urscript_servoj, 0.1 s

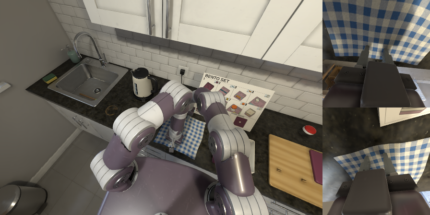R joints -19 67 15 60 0 38 31, 539 -24 19, 1 0 -100, -20 -98 0, 40. L joints -33 43 32 103 0 2 20, 327 19 13, 0 0 -100, -21 -98 0, 41. Torso joints 872. Base. Camera 14 18 828, 57 15 -81, 25 -97 0
servoj([-0.3328, 1.1683, 0.2645, 1.0421, -0.0004, 0.6584, 0.5378]) # right
rq_move(146) # right
servoj([-0.5712, 0.7587, 0.5575, 1.7963, 0.0044, 0.0270, 0.3545]) # left
rq_move(145) # left
set_torso([0.872])
set_base([0.000, 0.000, 0.0000])

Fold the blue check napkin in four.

sync()
